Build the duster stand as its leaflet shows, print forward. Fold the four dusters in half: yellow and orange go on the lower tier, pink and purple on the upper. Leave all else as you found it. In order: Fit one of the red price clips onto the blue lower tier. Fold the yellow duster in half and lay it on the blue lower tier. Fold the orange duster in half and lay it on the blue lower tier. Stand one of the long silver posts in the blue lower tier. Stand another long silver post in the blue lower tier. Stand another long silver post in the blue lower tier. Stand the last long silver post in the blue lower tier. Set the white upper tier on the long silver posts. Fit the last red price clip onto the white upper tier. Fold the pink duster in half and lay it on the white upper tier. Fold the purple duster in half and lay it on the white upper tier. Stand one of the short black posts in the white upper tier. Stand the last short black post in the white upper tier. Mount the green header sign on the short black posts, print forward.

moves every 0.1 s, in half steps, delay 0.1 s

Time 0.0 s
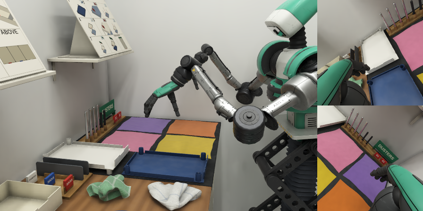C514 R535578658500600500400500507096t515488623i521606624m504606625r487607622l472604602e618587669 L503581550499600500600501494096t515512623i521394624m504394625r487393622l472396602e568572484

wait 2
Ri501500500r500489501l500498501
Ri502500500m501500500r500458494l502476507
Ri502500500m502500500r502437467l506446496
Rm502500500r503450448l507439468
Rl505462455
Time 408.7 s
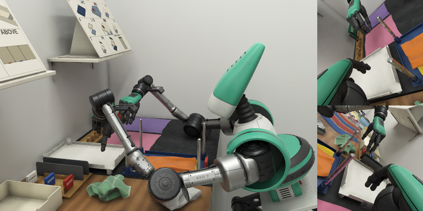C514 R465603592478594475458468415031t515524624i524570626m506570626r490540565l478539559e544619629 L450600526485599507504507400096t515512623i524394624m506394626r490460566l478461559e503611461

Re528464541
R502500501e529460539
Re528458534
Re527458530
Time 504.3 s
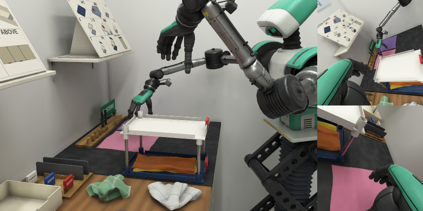C514 R481608615501600500428501431083t515499625i521597626m504598625r488599622l473597606e572541665 L514523477493598520532521408096t515513623i521394624m504394626r487393622l472396602e577542448

R502570517502484501500
R503562513500486500500
R501552511500488500500
R500540506500492500500
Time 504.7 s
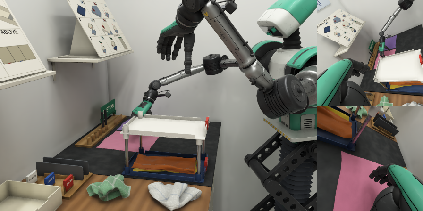C514 R481622618501600501436501423088t515495624i521598625m504598625r488599622l473597606e570547662 L514523477493598520532521408096t515513623i521394624m504394626r487393622l472396602e577542448

R501528502500494500500
R501512502
R502504501
hold
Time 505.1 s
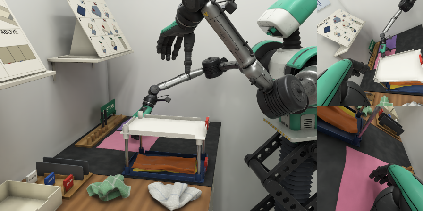C514 R481628619501600501439501421089t515495624i521598625m504598625r488599622l473597606e569551660 L514523477493598520532521408096t515513623i521394624m504394626r487393622l472396602e577542448

hold
hold
R498498499e504516501
Re508530500
Re511538499
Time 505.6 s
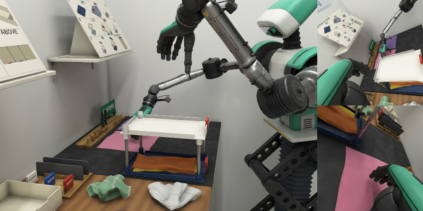C514 R481627619500600501439501421089t515495624i521598625m504598625r488599622l473597606e569552660 L514523477493598520532521408096t515513623i521394624m504394626r487393622l472396602e577542448

R500498500e511536497
Re510538494
Re510538492
R500498500e509538490
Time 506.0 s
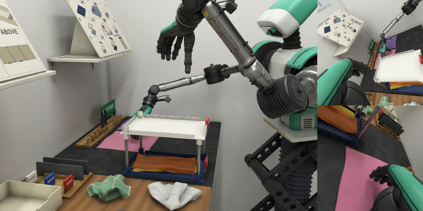C514 R481628619501600501439501421089t515495624i521598625m504598625r488599622l473597606e572560660 L514523477493598520532521408096t515513623i521394624m504394626r487393622l472396602e577542448

Re509538488
Re508538486
Re507540483
Re506540479
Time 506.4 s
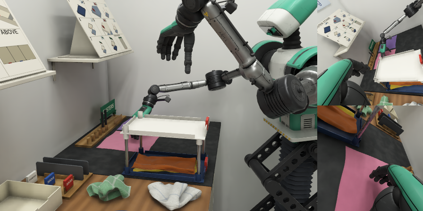C514 R481627619501600501439501421089t515495624i521598625m504598625r488599622l473597606e573568657 L514523477493598520532521408096t515513623i521394624m504394626r487393622l472396602e577542448

R498498499502500501500e506540477
Re505536474
hold
hold
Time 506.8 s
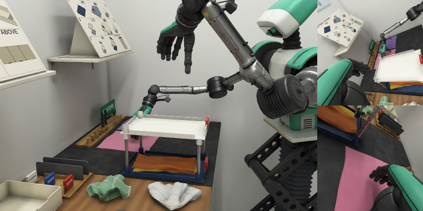C514 R481628619501600501439502421089t515495624i521598625m504598625r488599622l473597606e575576653 L514523477493598520532521408096t515513623i521394624m504394626r487393622l472396602e577542448

hold
R500502500
R500504500
R501506498
R502508499
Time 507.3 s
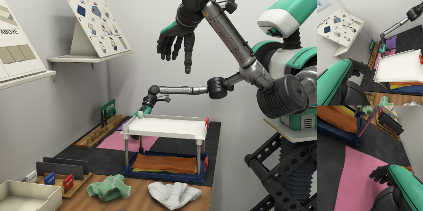C514 R481628619501600502439502421089t515495624i521598625m504598625r488599622l473597606e575577652 L514523477493598520532521408096t515513623i521394624m504394626r487393622l472396602e577542448

R502512501
R500514500
R500514500
R500514500
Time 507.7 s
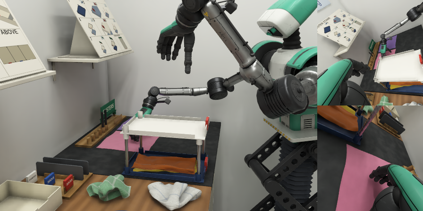C514 R481630619501600502439502421089t515495624i521598625m504598625r488599622l473597606e575577651 L514523477493598520532521408096t515513623i521394624m504394626r487393622l472396602e577542448

R500512500
R500510500
R502508501
R502508501
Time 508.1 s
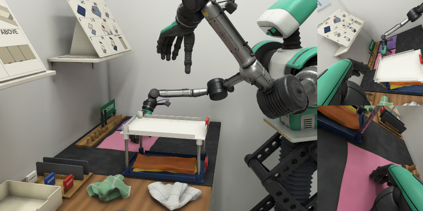C514 R481633619501600502439502421088t515495624i521598625m504598625r488599622l473597606e575578651 L514523477493598520532521408096t515513623i521394624m504394626r487393622l472396602e577542448

Rm500501500
hold
hold
Rm500501501e501510490
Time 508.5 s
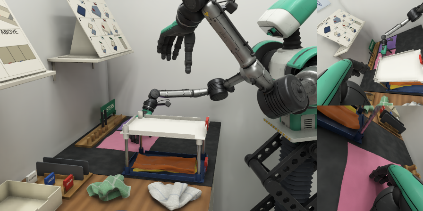C514 R481633619500600501439501421089t515495624i521598625m504598625r488599622l473597606e575578651 L514523477493598520532521408096t515513623i521394624m504394626r487393622l472396602e577542448

Re500522475
R500504500e501532465
Re500532461
Re499532458
